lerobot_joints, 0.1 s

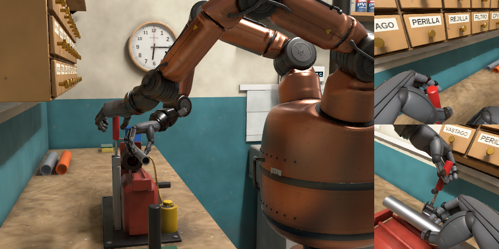R joints 3 58 -8 109 -39 -45 29, 557 -70 1078, 21 53 -82, 95 8 29, 18, tips 12 19 104, 17 50 104, 3 49 105, -11 49 103. L joints 0 60 7 87 -67 -22 69, 622 -53 1159, 2 -69 -73, -97 17 -18, 32, tips 13 -17 104, 18 -62 105, 4 -62 105, -10 -62 102. Torso joints 358. Camera 665 1046 1301, -22 -97 -13, -98 22 0
{"right_j1.pos": 3.3, "right_j2.pos": 57.5, "right_j3.pos": -7.6, "right_j4.pos": 109.3, "right_j5.pos": -38.7, "right_j6.pos": -44.6, "right_j7.pos": 29.5, "right_grip.pos": 22, "right_thumb_x.pos": 12.5, "right_thumb_y.pos": 18.8, "right_thumb_z.pos": 104.2, "right_index_x.pos": 17.3, "right_index_y.pos": 49.5, "right_index_z.pos": 104.5, "right_middle_x.pos": 3.4, "right_middle_y.pos": 49.1, "right_middle_z.pos": 105.5, "right_ring_x.pos": -10.7, "right_ring_y.pos": 48.7, "right_ring_z.pos": 102.7, "left_j1.pos": -0.4, "left_j2.pos": 60.0, "left_j3.pos": 6.6, "left_j4.pos": 87.0, "left_j5.pos": -67.4, "left_j6.pos": -21.7, "left_j7.pos": 68.7, "left_grip.pos": 40, "left_thumb_x.pos": 12.7, "left_thumb_y.pos": -16.9, "left_thumb_z.pos": 104.4, "left_index_x.pos": 17.8, "left_index_y.pos": -61.6, "left_index_z.pos": 105.1, "left_middle_x.pos": 3.7, "left_middle_y.pos": -61.9, "left_middle_z.pos": 105.0, "left_ring_x.pos": -10.1, "left_ring_y.pos": -62.5, "left_ring_z.pos": 101.6, "t1.pos": 358.3}

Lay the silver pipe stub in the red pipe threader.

{"right_j1.pos": 2.7, "right_j2.pos": 59.0, "right_j3.pos": -7.4, "right_j4.pos": 107.5, "right_j5.pos": -37.7, "right_j6.pos": -43.4, "right_j7.pos": 29.6, "right_grip.pos": 4, "right_thumb_x.pos": 12.6, "right_thumb_y.pos": 40.7, "right_thumb_z.pos": 97.3, "right_index_x.pos": 16.9, "right_index_y.pos": 38.8, "right_index_z.pos": 100.4, "right_middle_x.pos": 4.0, "right_middle_y.pos": 41.0, "right_middle_z.pos": 101.2, "right_ring_x.pos": -10.3, "right_ring_y.pos": 46.5, "right_ring_z.pos": 101.4, "left_j1.pos": -0.4, "left_j2.pos": 59.9, "left_j3.pos": 6.5, "left_j4.pos": 87.2, "left_j5.pos": -67.3, "left_j6.pos": -21.7, "left_j7.pos": 68.6, "left_grip.pos": 40, "left_thumb_x.pos": 12.6, "left_thumb_y.pos": -17.6, "left_thumb_z.pos": 104.2, "left_index_x.pos": 18.1, "left_index_y.pos": -61.0, "left_index_z.pos": 104.6, "left_middle_x.pos": 3.7, "left_middle_y.pos": -62.0, "left_middle_z.pos": 105.0, "left_ring_x.pos": -10.1, "left_ring_y.pos": -63.1, "left_ring_z.pos": 101.6, "t1.pos": 358.4}
